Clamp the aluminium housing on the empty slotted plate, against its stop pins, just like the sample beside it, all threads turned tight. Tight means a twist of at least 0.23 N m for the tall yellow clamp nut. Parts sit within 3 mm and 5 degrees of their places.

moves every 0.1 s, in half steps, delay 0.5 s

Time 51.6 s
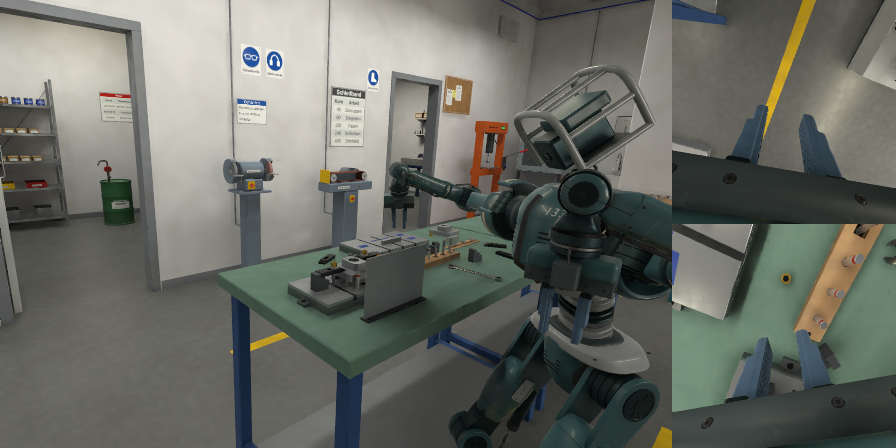C513 R569584612507599508598494483026e635555620 L596571387500600500575500434033e656543352

R501476405493468503500
R501484433494476501500
R500492464
hold
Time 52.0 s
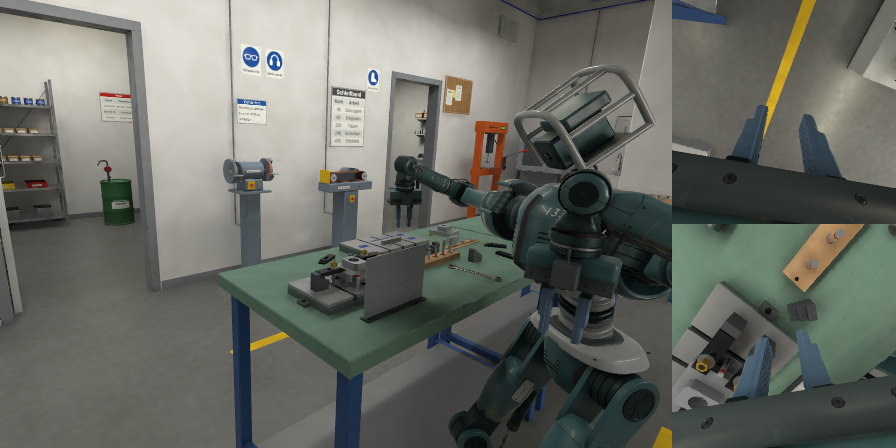C513 R568576587503600504599497514026e627550619 L596571387500600500575500434033e656543352

hold
hold
B502502502
B507507508
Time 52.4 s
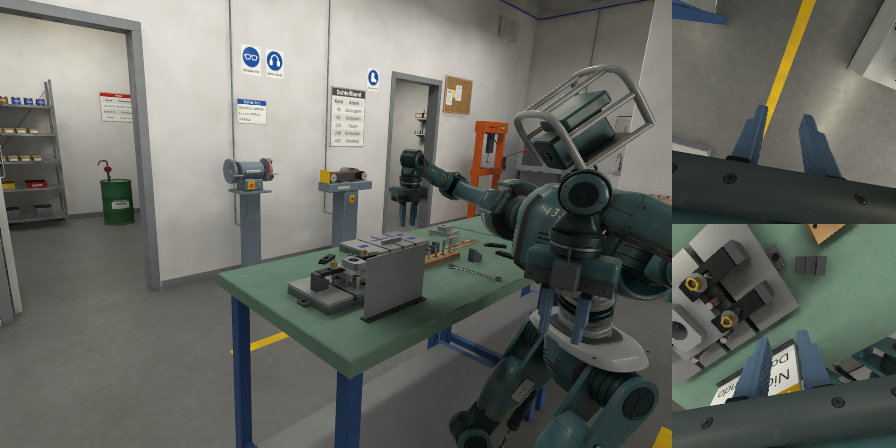C513 R568571567500600501593500537026e617544617 L596571387500600500575500434033e656543352

B515514518
B522521527
B529527534
B533532539
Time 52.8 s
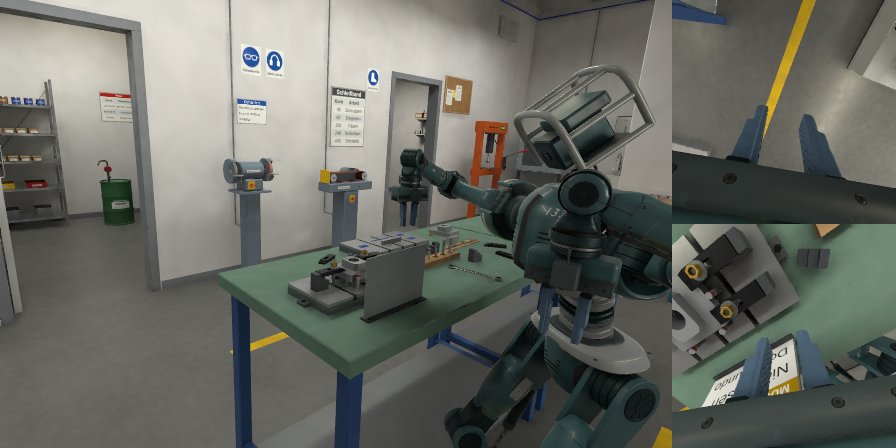C513 R568570566500600500592500538026e616543616 L596571387500600500575500434033e656543352

B535535542
B536536544
B535534542
B532531539
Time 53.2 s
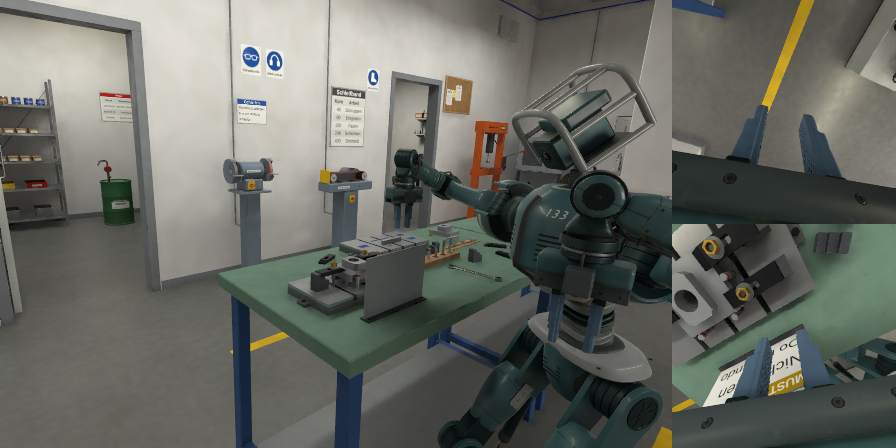C513 R560570555500600500591500542026e605543608 L596571378500600500578500438033e658543346

B527527534
B521521527
B514514518
B507507508
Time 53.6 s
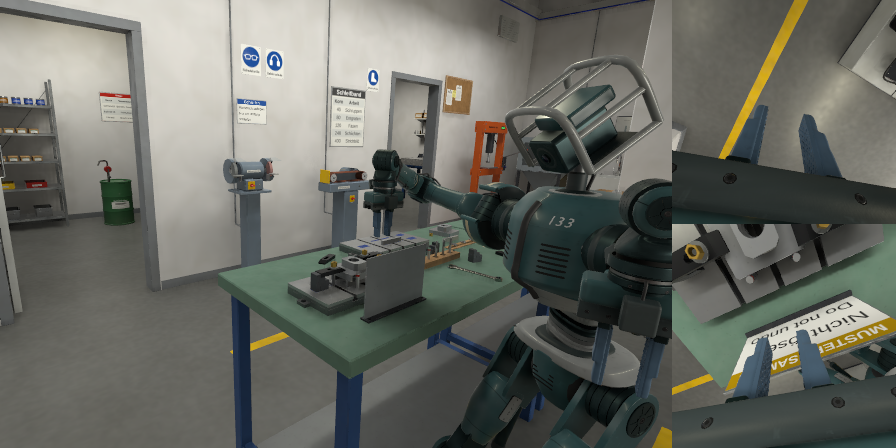C513 R541570525500600500585500553026e579543584 L598571354500600500585500448033e663543330

B508503507
B517502515
B532505529
R496500495500498500500 B545509541
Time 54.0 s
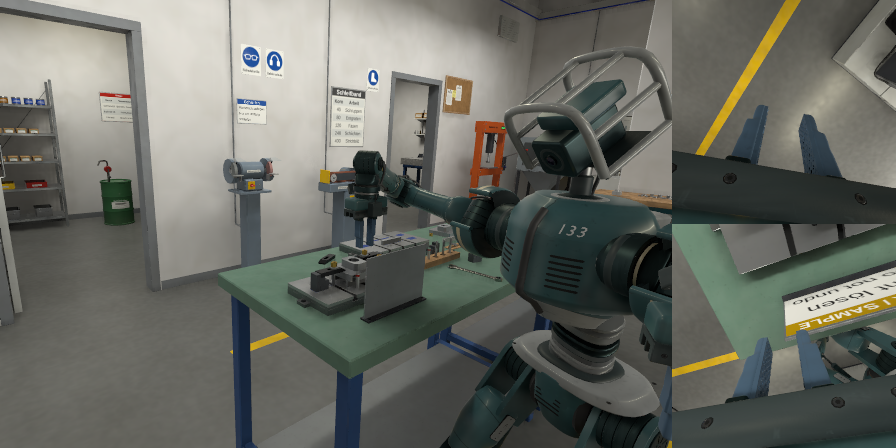C513 R528570499501600500579499561026e560543561 L602571335500600500590500457033e670543318

B555513550
B559514554
B558513553
B552511548
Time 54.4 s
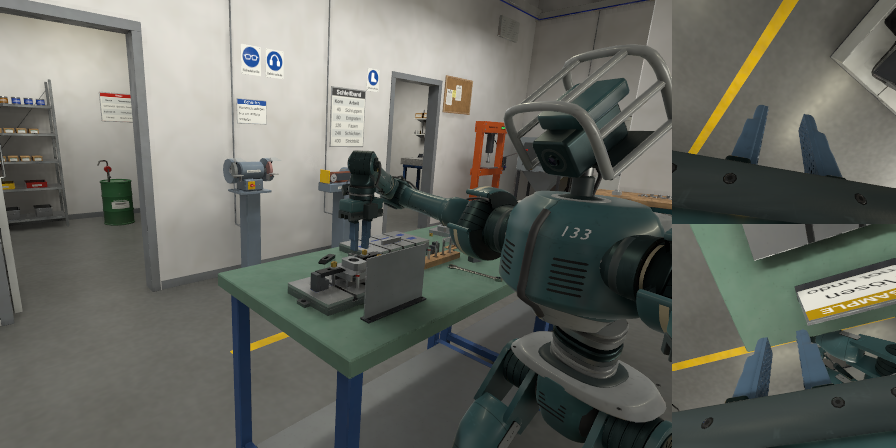C513 R523570492500600500577500564026e553543555 L603571330500600500592500460033e671543315

B543509540
B531507528
B516504515
B508501504
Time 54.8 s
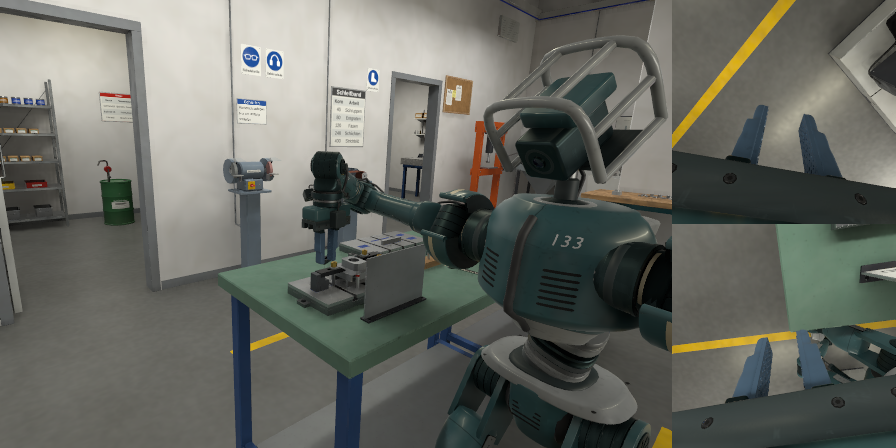C513 R501570462500600500567500575026e523543528 L602571312500600500596500473033e672543307

B514499499
B530499499
B545500500
B556501500
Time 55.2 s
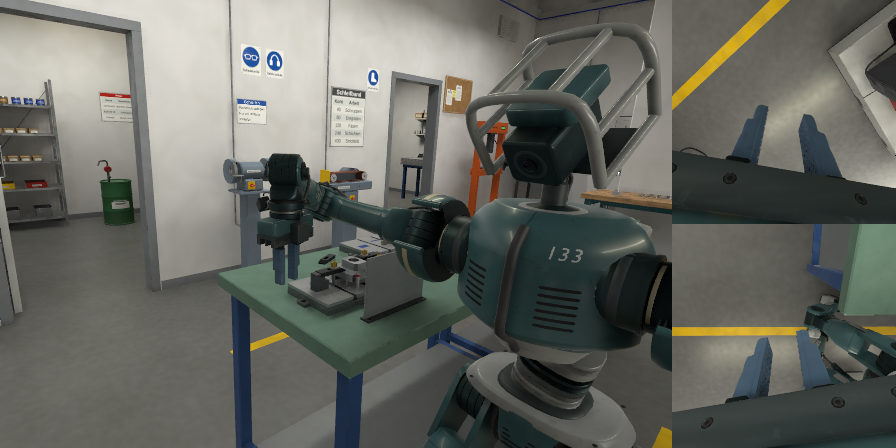C513 R485570433500600500557500582026e498543502 L603571296500600500599500485033e673543300

B560500500
B557500500
B550500501
R502500501 B539500500
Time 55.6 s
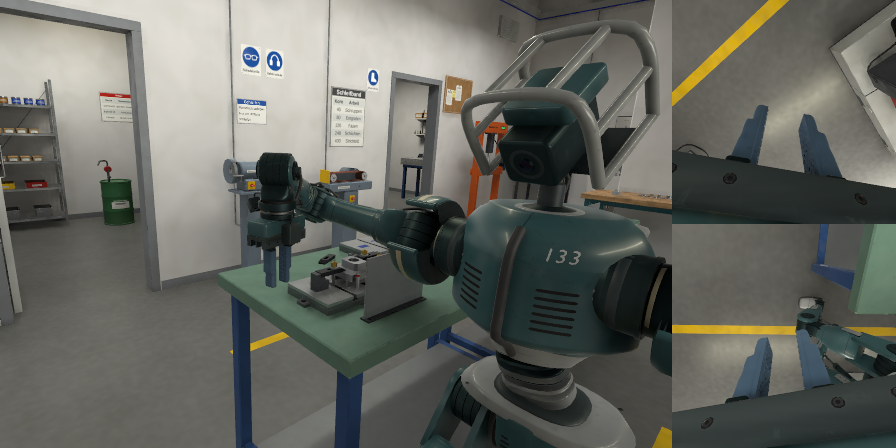C513 R480570428500600499557501582026e493543496 L600571293500600500599500485033e669543295

B526500500
hold
B503500496
B503500490
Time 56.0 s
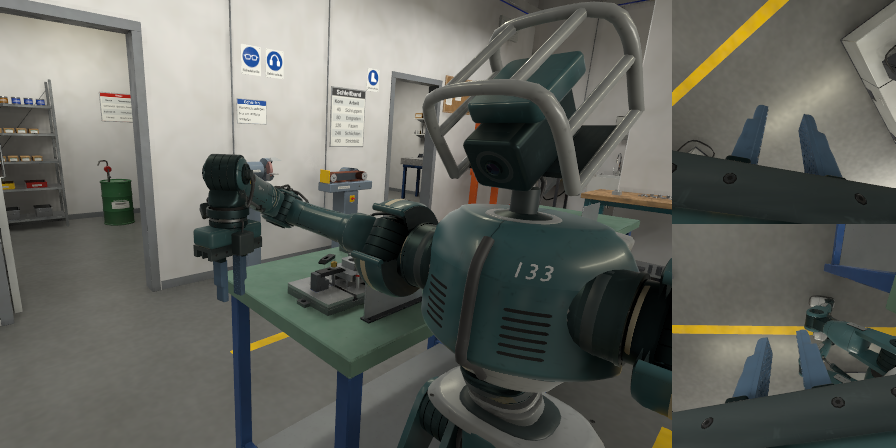C513 R462570411500600500557500582026e475543480 L581571276500600500599500485033e651543279

B509500483
B514500476
B519500468
B522499462
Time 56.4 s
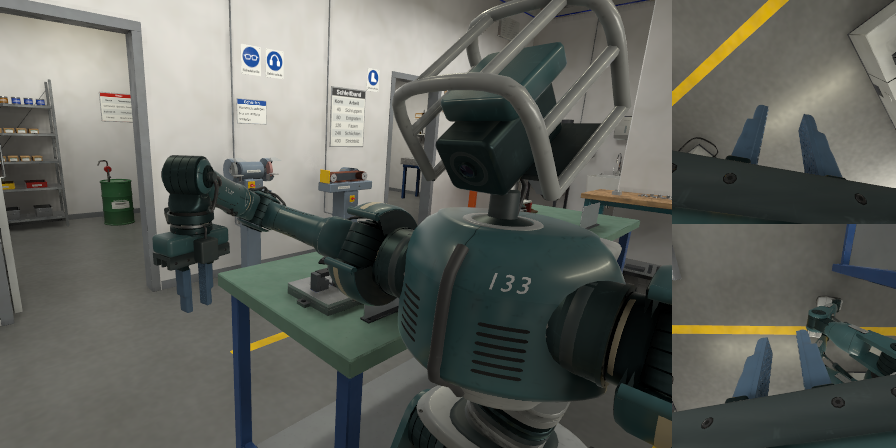C513 R452571403501600500557500582026e466543472 L572571268501600500599499485033e642543271

B525499456
B528499450
B532499444
B535498439
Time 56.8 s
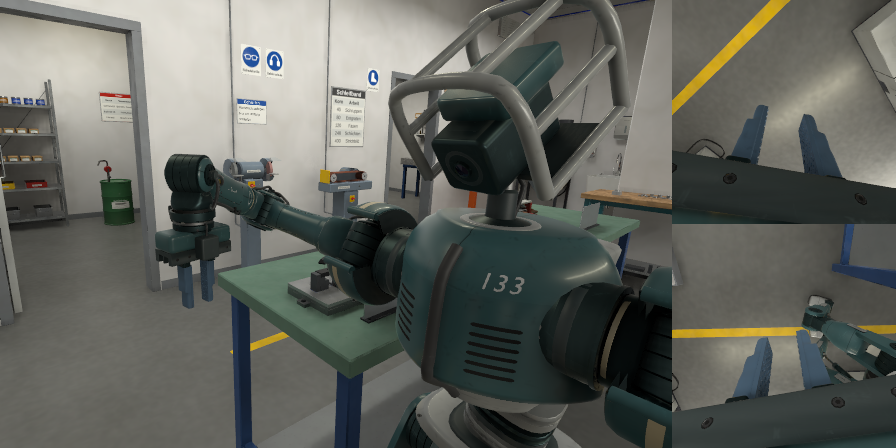C513 R451570407500600500560500580026e467543475 L564571266500600500598500481033e634543266

B537498435
B539498430
B541498426
B543497423
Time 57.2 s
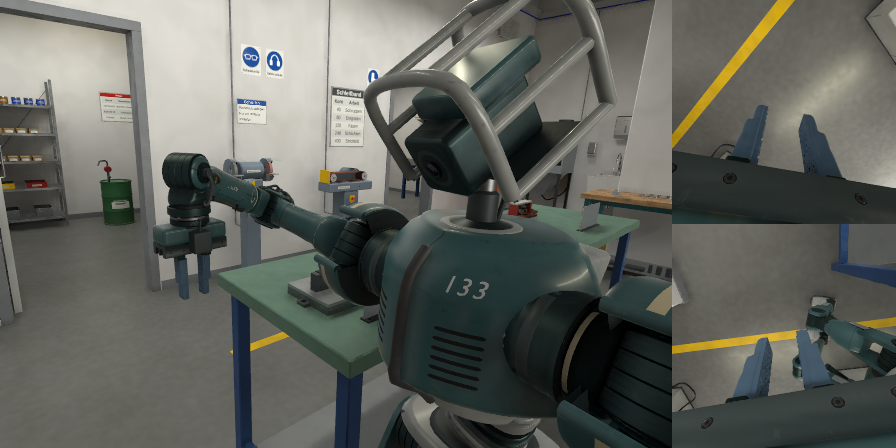C513 R446570416500600500570500571026e471543481 L541571262500600500595500469033e610543253

B545497419
B546497418
B548497416
B548496415
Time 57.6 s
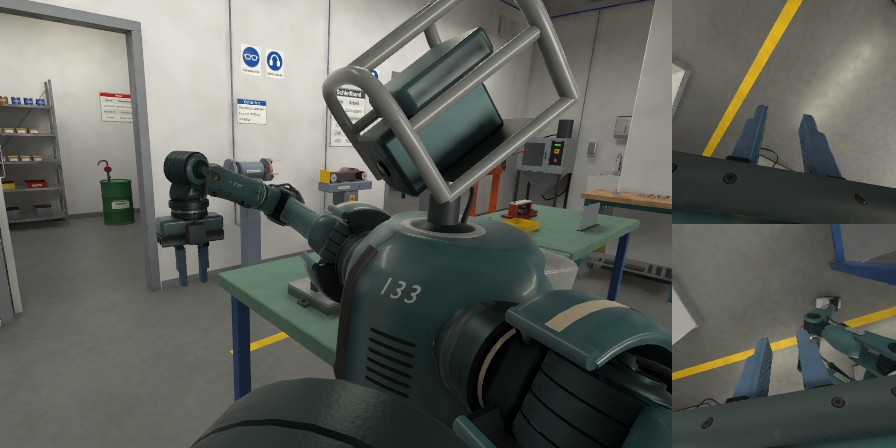C513 R441570430500600500582500557026e478543490 L505571261500600500587500451033e571543239

B548496414
B549496413
B548497414
B547497416
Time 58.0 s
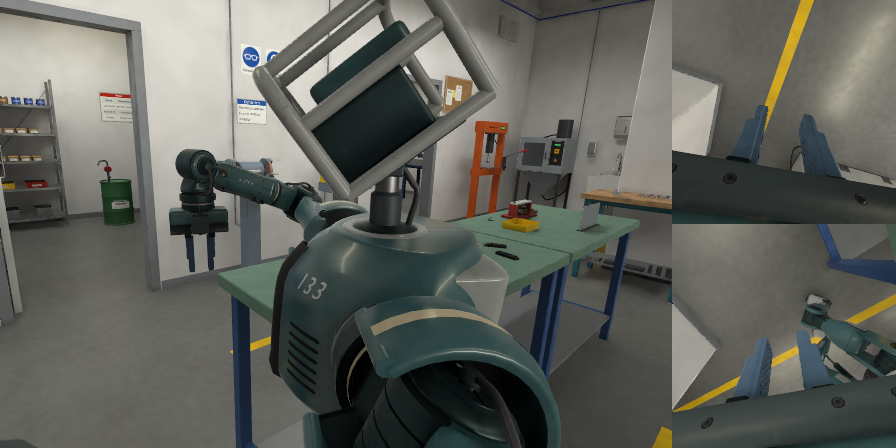C513 R439570449500600500593500536026e489543498 L461571270500600500573500432033e520543233

B547497417
B546497419
B544497421
B541497425
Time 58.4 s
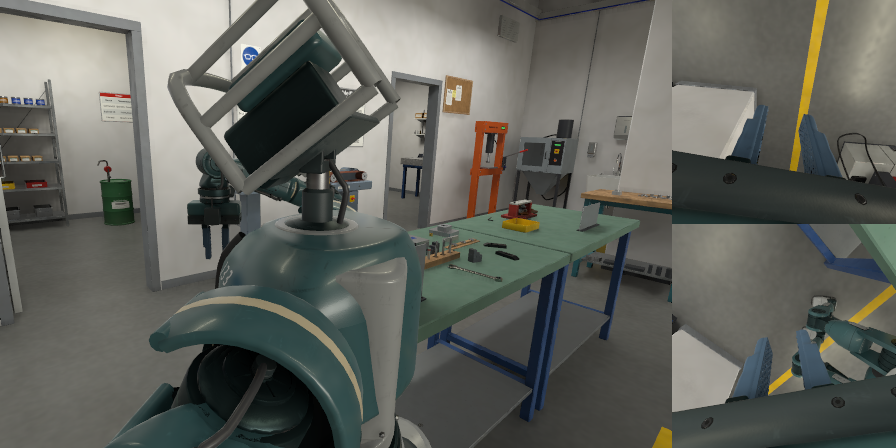C513 R442570469500600500599500511026e502543504 L418571290500600500554500416033e465543240

B539498429
B537498434
B535498438
B532499443
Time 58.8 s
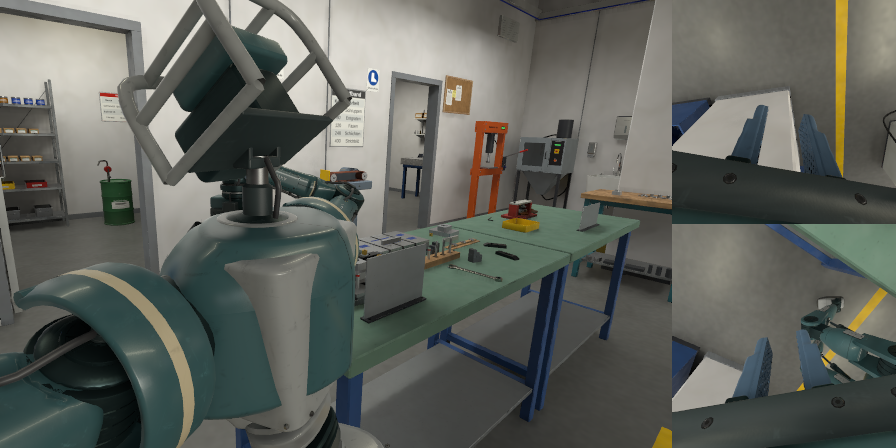C513 R449570487500600500599500486026e516543507 L382571320500600500531500405033e416543259

B529499448
B526499454
B522499461
B518500468
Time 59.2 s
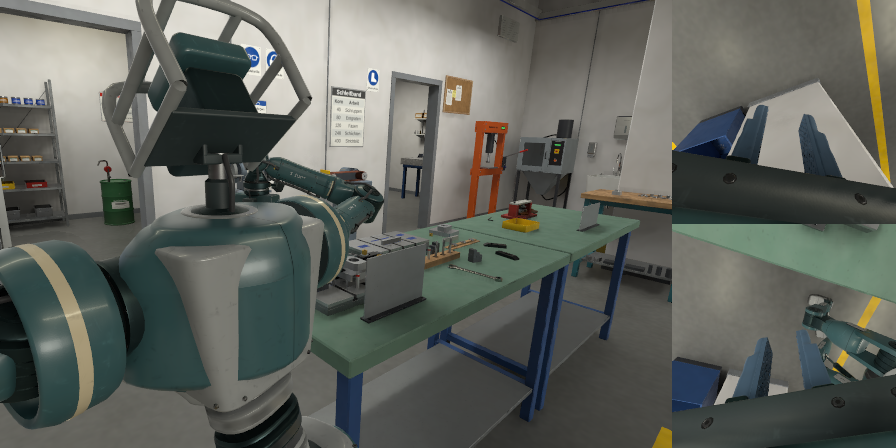C513 R459570501500600500594500466026e529543506 L358571352500600500510499401033e378543285

B515500474
B511500481
B507500488
B503500494
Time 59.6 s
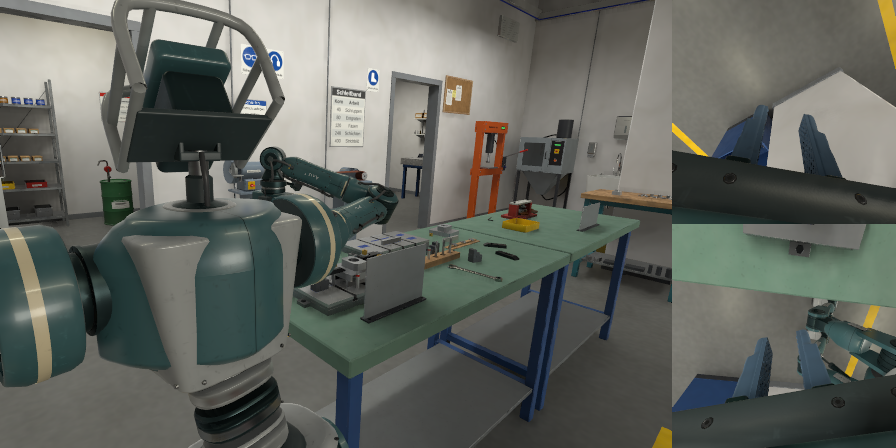C513 R468570510500600500587500451026e538543504 L345571378500600499495499400033e354543309

B503500499
B508500500
B515501500
B522501500
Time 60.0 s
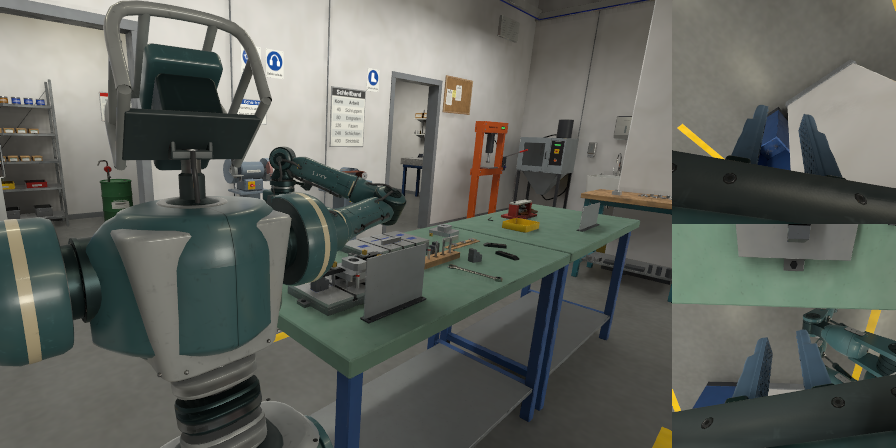C513 R473570514500600500583500445026e542543502 L340571392500600499487499401033e344543323

B528501501
B534501500
B540501500
B546501500
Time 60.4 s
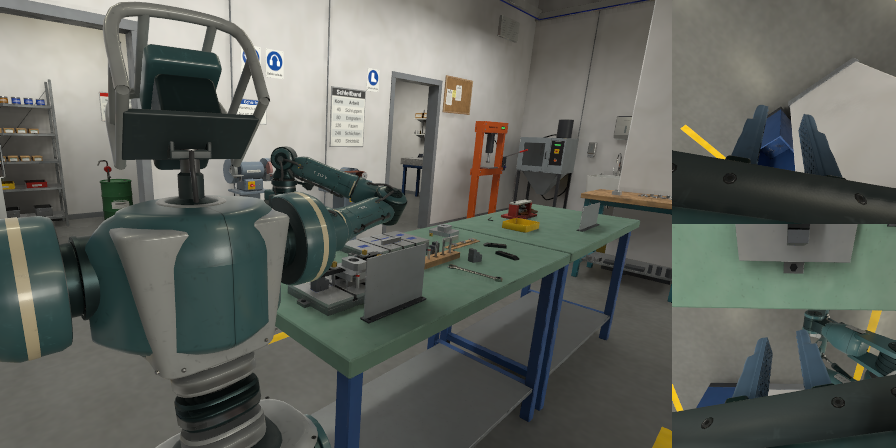C513 R473570515500600500583500444026e542543503 L338571395500600500486500401033e342543326

B550501500
B555501500
B559502501
B563502501
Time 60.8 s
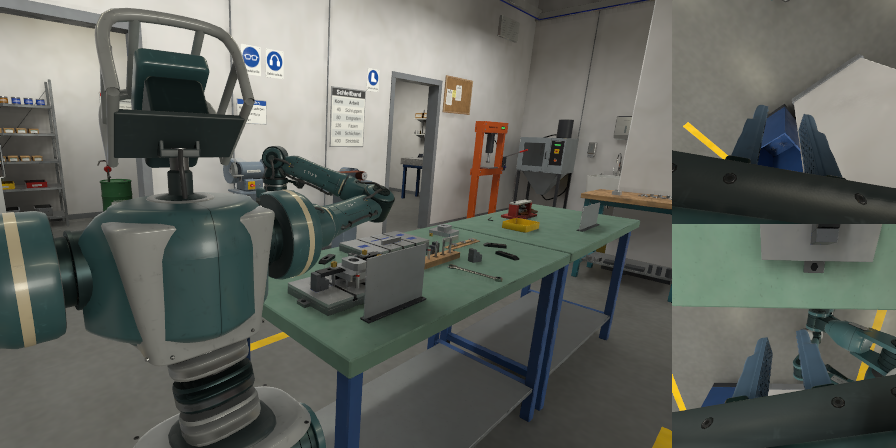C513 R465570523500600500583500444026e534543511 L330571403500600500486500401033e334543334

B566502500
B570502500
B572502500
B573502501
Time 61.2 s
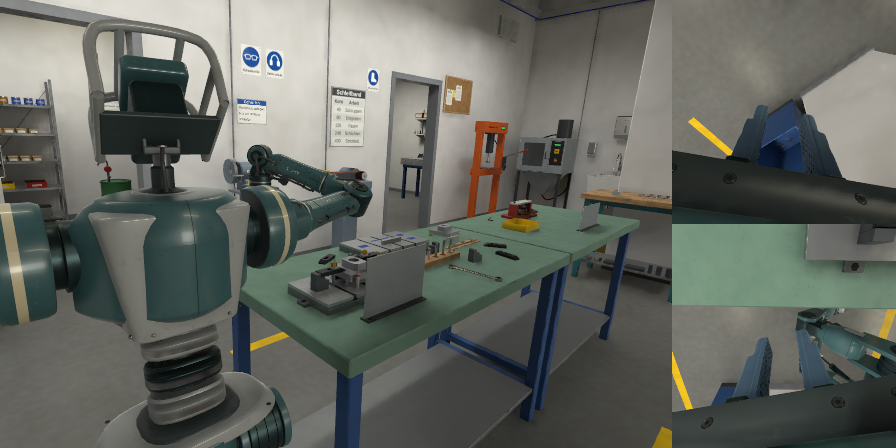C513 R451570539500600500583500444026e520543526 L316571419500600500486500401033e320543349

B574502501
B575502500
B575502500
B574502500
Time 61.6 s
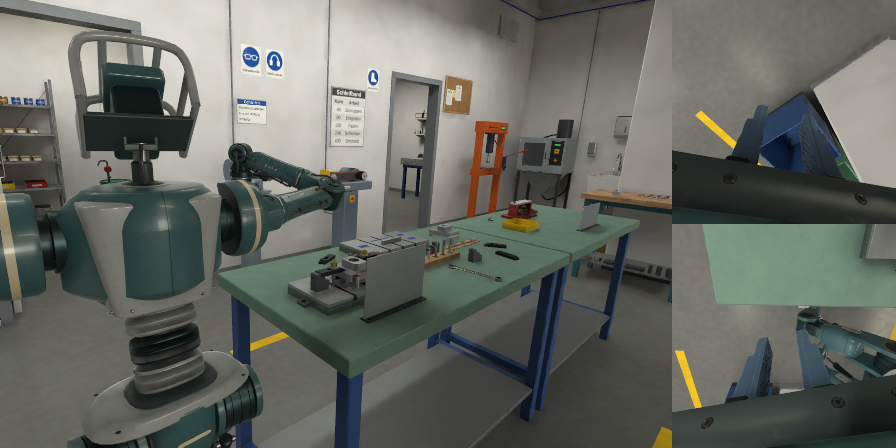C513 R431570559500600500583500444026e500543546 L297571439500600500486500401033e300543369

B572502501
B570502500
B569502500
B566502500
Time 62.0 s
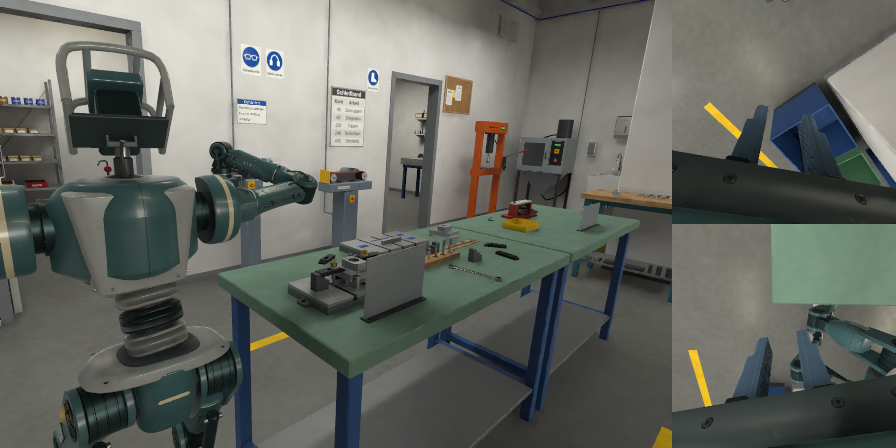C513 R412570579500600500583500444026e478543569 L278571458500600500486500401033e279543392

B563502501
B558502501
B554501500
B549501500
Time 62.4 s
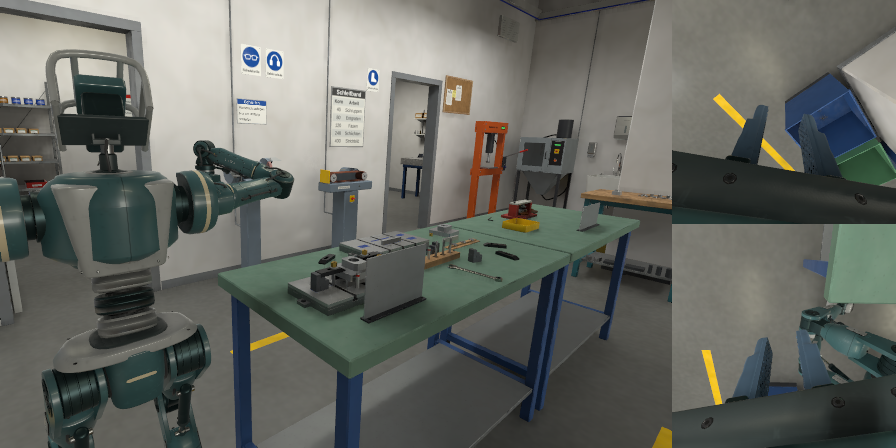C513 R388570604500600500583500444026e457543592 L253571484500600500486500401033e257543414

B544501500
B539501500
B533501500
B527501500
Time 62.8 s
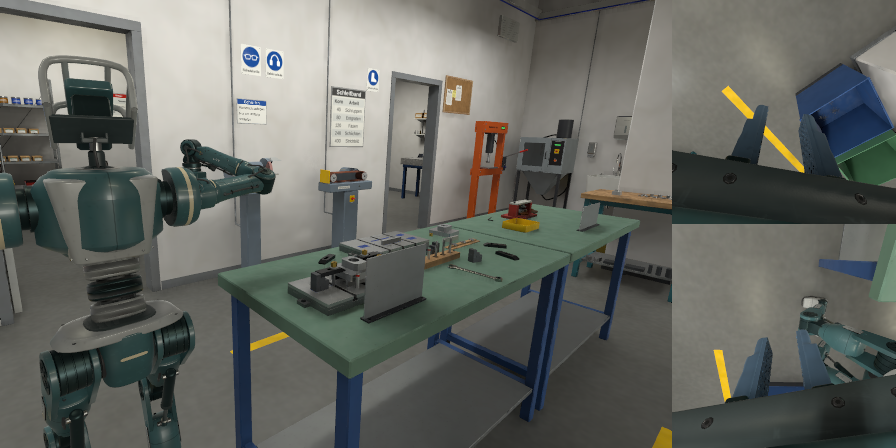C513 R369570624500600500583500444026e438543612 L235571503500600499486500401033e239543433

B520501500
B514500500
B507500501
B503500499
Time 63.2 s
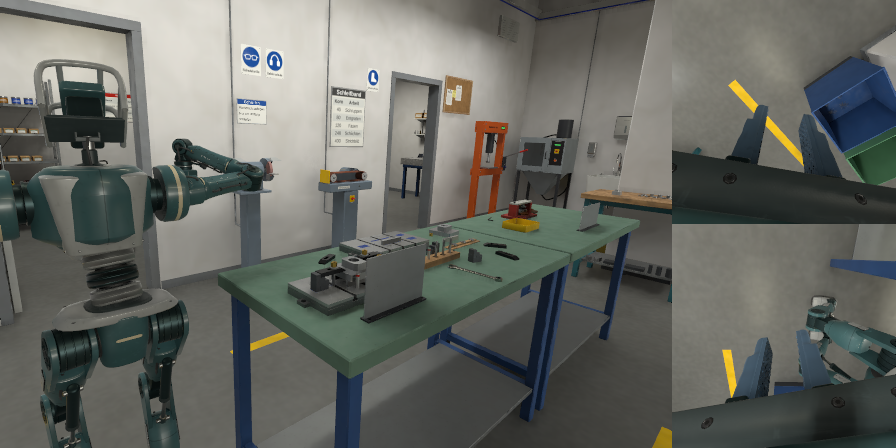C513 R357570637500600500583500444026e424543626 L223571516500600500486500401033e225543447

B504500494
B508500487
B513500480
B517499473
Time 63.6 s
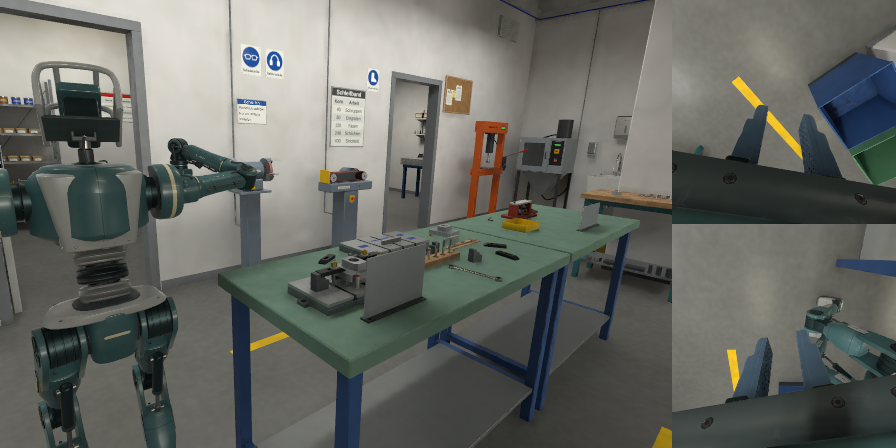C513 R349570645500600500583500444026e418543632 L215571524500600499486500401033e219543454

B521499466
B525499460
B530499453
B533498448
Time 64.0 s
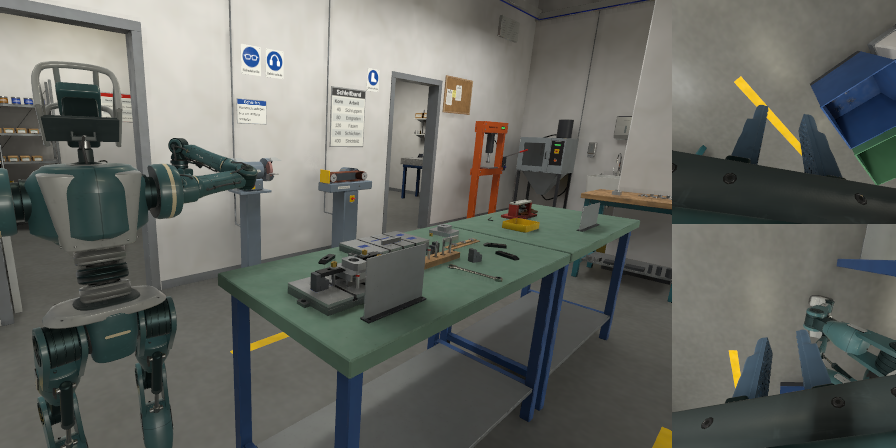C513 R350570646500600500582500443026e418543632 L214571527500600500485500401033e216543458

B536498442
B539498437
B542497432
B544496428
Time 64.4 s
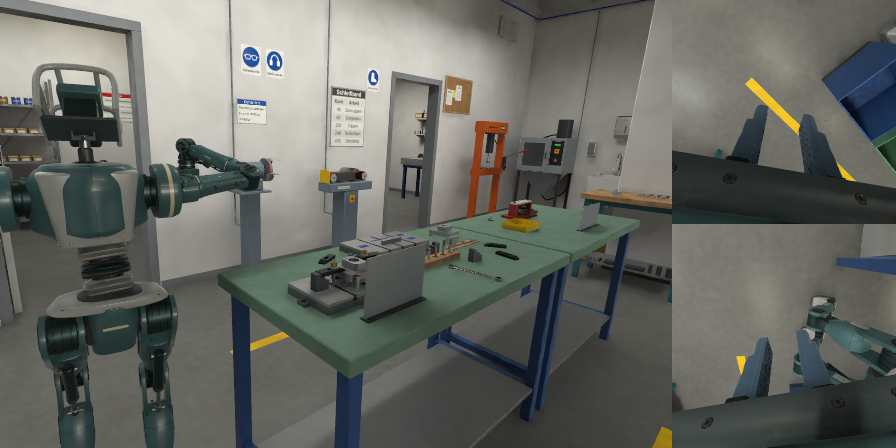C513 R356570650500600500576500435026e423543630 L209571545500600500475500403033e205543476

B546496425
B549496422
B551496419
B552496416
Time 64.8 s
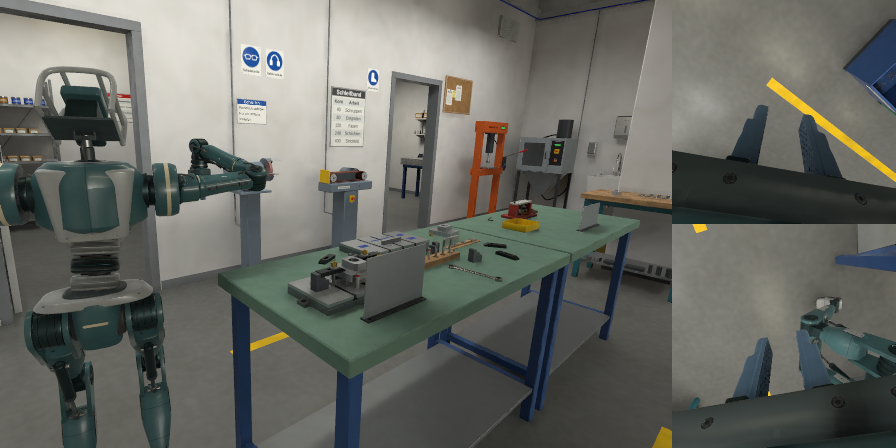C513 R367570657500600500564500423026e430543626 L205571578500600500459500409033e190543510

B552496415
B553495414
B554495414
B554495414
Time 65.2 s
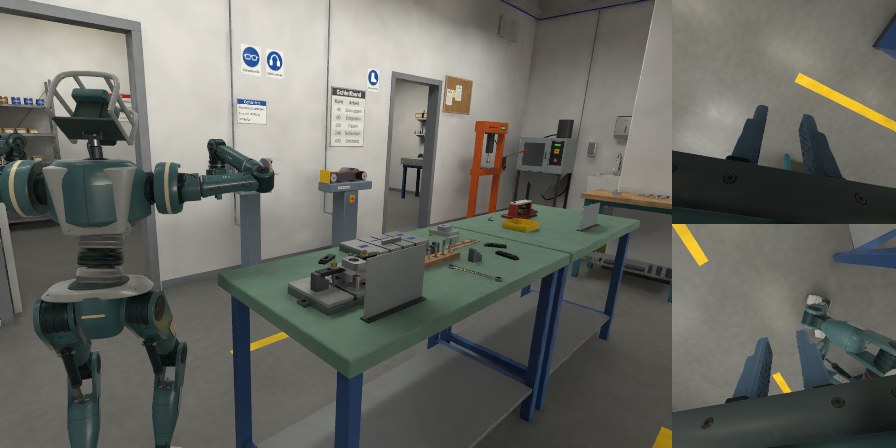C513 R384570663500600500546500411026e439543619 L209571621500600500440500420033e179543559

B553496415
B552496415
B550496418
B549496420
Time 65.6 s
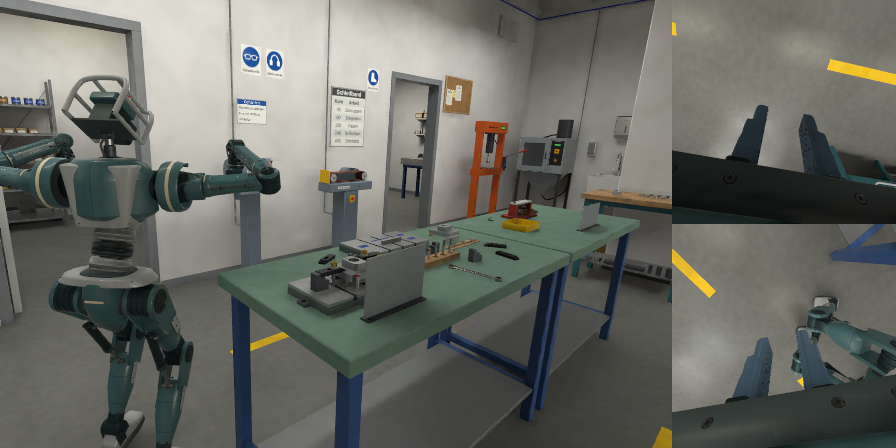C513 R404570665500600500522500403026e446543608 L224571668500600500422500437033e179543615

B548496423
B546496426
B543497431
B540497435
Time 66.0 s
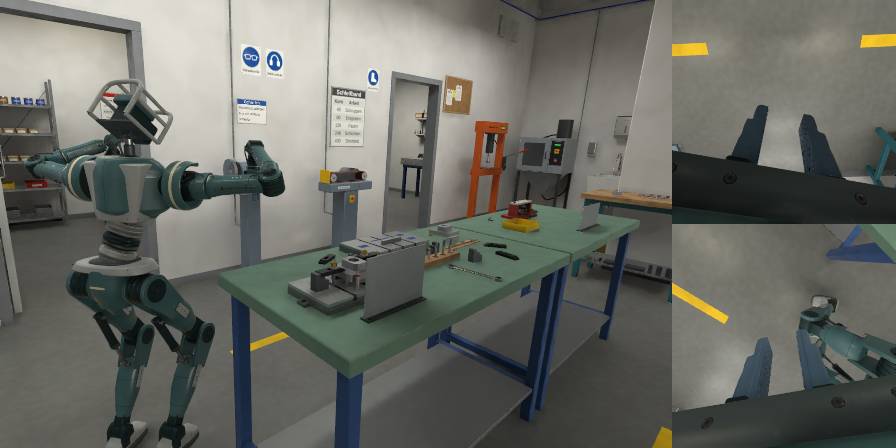C513 R424570662500600500497500400026e451543596 L251571711500600500409499459033e194543670

B537498440
B534498446
B530499451
B527499457
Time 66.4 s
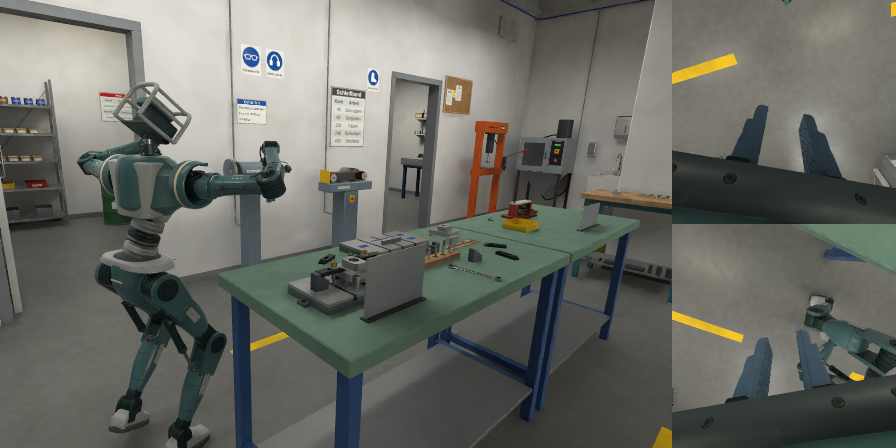C513 R440570655500600500477500403026e453543585 L280571739500600500402499478033e219543715

B523499463
B518499470
B514499477
B510500484
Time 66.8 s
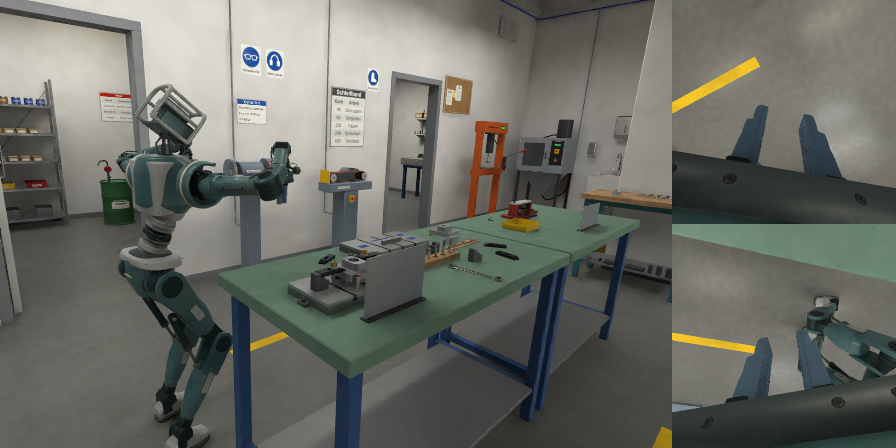C513 R453570647500600500459500409026e452543576 L311571759499600500400499497033e246543746

B506500491
hold
hold
hold
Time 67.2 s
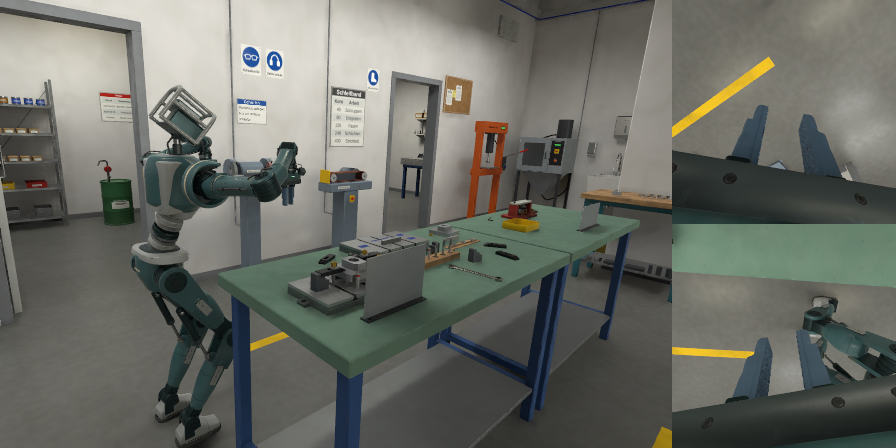C513 R460570639500600500447500415026e450543570 L335571769499600500401499510033e265543762

B501501498
B502503494
B503505490
B504507486
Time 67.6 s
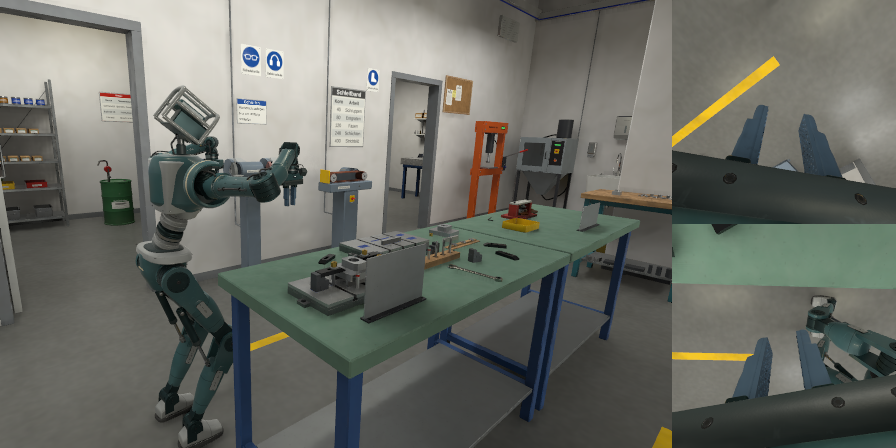C513 R462570637500600500445500417026e450543568 L341571771499600500401499513033e271543767

B505509482
B506511477
B507514473
B508516469
